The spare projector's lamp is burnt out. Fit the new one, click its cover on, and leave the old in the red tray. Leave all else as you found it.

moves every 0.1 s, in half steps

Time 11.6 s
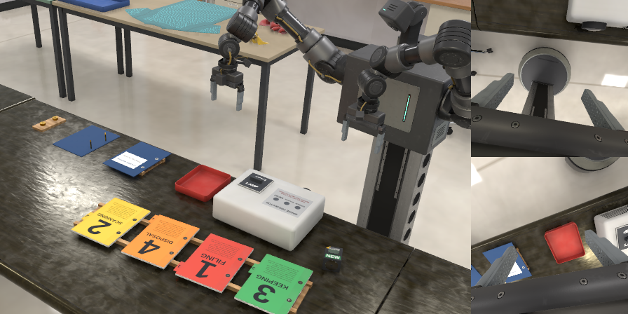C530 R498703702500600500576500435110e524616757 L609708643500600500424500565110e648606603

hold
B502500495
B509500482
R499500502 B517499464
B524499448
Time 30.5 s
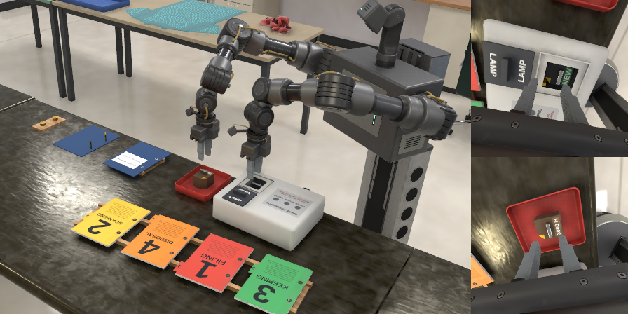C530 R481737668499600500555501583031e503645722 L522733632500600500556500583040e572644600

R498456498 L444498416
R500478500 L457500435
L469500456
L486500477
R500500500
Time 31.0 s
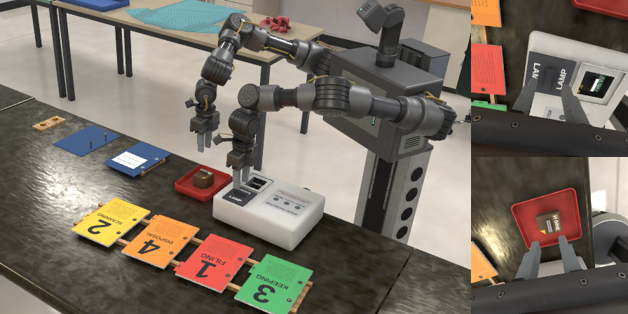C530 R481731668500600500555500583031e504642722 L512733617500600500555499584040e570647601

hold
hold
hold
L500512502500500500488
L500524502
L500532502
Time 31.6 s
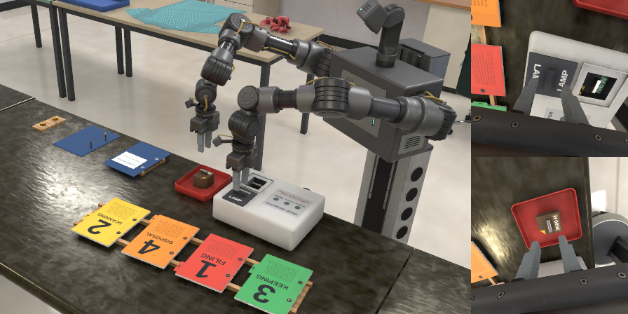C530 R481731668500600500555500583031e504642722 L512736617500600500555500584032e570649601

L500532502
L502532502
L502526500
L502516500
L500506500
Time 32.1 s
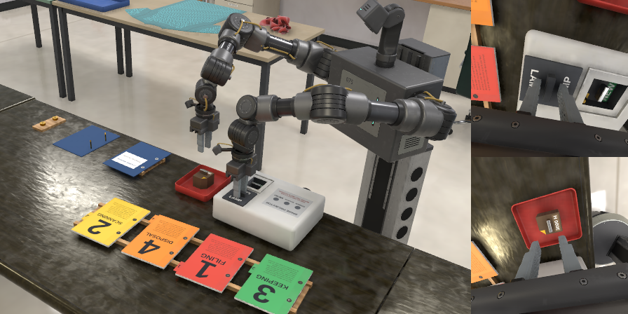C530 R480731668500600500555500583031e504642722 L512742617500600500555500584028e569653600

hold
L500500500500500502472
hold
L500500500500500500500
hold
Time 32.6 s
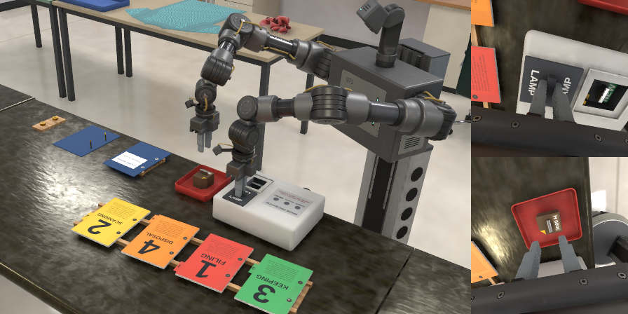C530 R480731668500600500555500583031e504642722 L512743617500600500555500584011e569653600

hold
hold
hold
hold
L502480500e504480502
L506464506
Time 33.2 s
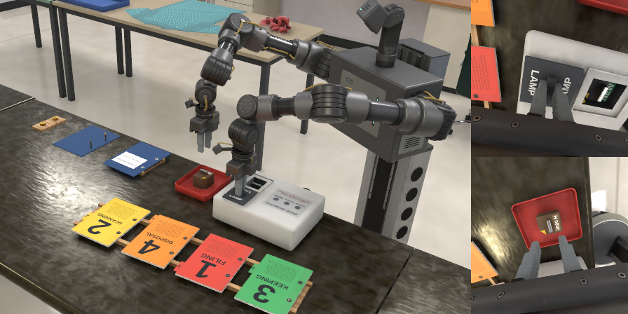C530 R480731668500600500555500583031e504642722 L512742617500600500555500584011e569652600

L524464534
L543482565
L554496580
L554504582
L543506565e499494510
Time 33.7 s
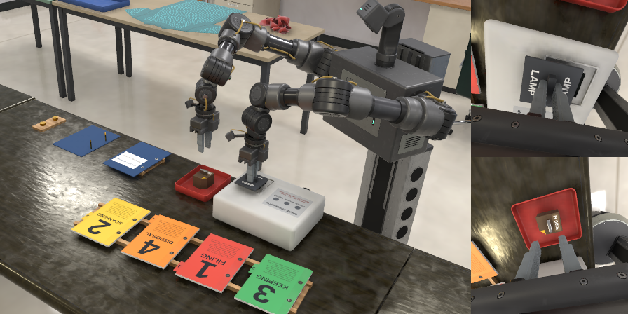C530 R480731668500600500555500583031e504642722 L523738634500600500555500584011e571647600

L531506546
L516502525
hold
hold
hold
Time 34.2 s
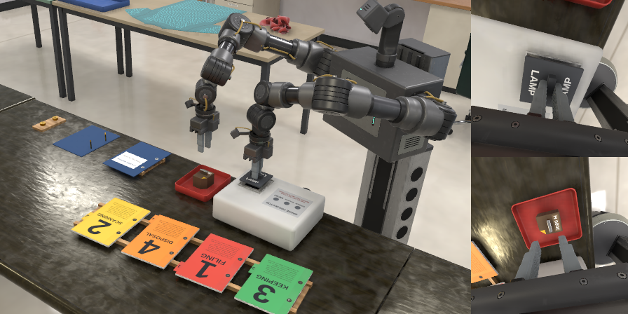C530 R480731668500600500555500583031e504642722 L526738638500600500555500584011e570647601

L500508498
L502516498
L502520498
L500518500
L500518500
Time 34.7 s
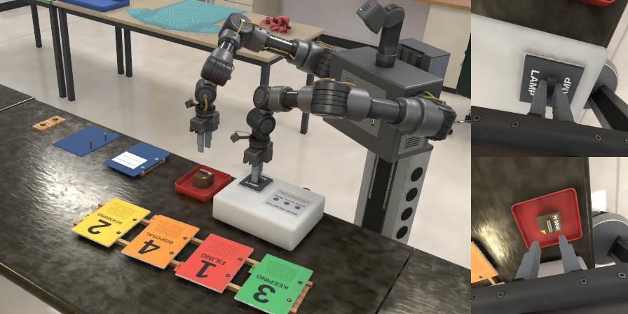C530 R480731668500600500555500583031e504642722 L526742638500600500555500584011e570649601

L500518500
L500520500
L500526500
hold
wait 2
L500518498
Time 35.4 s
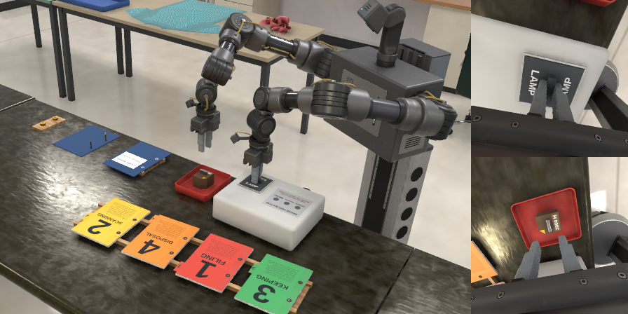C530 R481731668499600500555500583031e504642722 L526743638500600500555500584011e569650601

L502510498
L502502498
L502496498
hold
hold
L500496498500502500524
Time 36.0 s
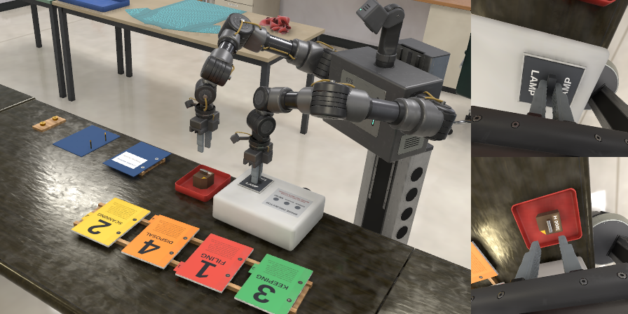C530 R480731668500600500555500583031e504642722 L526743638500600500555500584011e570650600

hold
hold
L502496500
hold
hold
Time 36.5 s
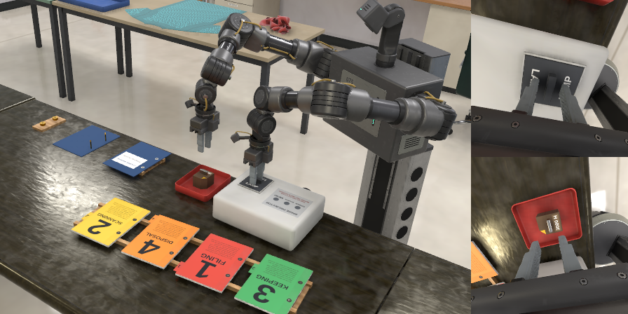C530 R480731668500600500555500583031e504642722 L526742638500600500556500583035e570650600

L500496500500500500515
L500480500
L500456500
L500426500
L500408500
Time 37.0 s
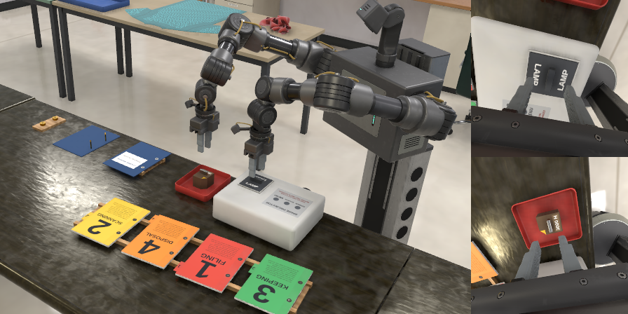C530 R480731668500600500555500583031e504642722 L526732638499600500556500583050e571645600

L500416500e519442511
L502438500
L502468500
L500488500
hold
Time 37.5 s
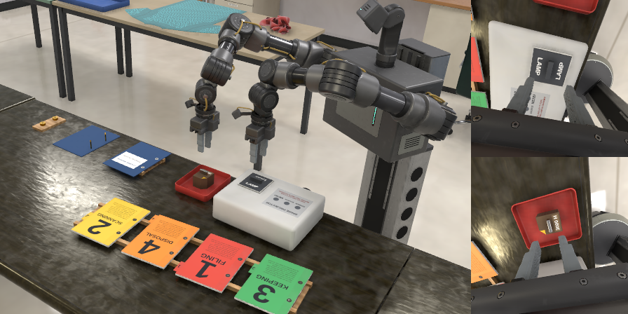C530 R481731668500600500555500583031e504642722 L526721638499600500556500583050e575636602

hold
hold
hold
hold
hold
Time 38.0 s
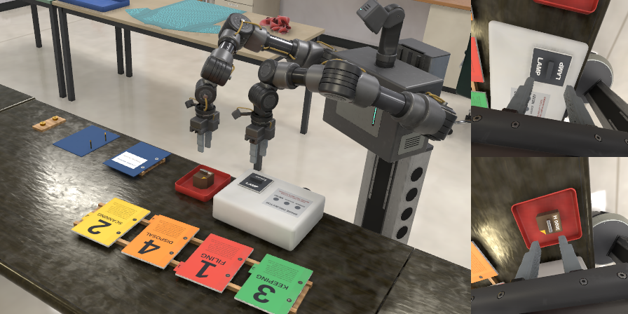C530 R480731668500600500555500583031e504642722 L526721638500600500556500583050e575636602

hold
hold
hold
hold
hold
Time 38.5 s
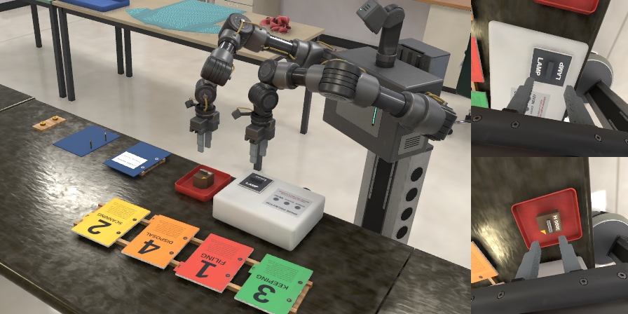C530 R480731668500600500555500583031e504642722 L526721638500600500556500583050e575636602

done
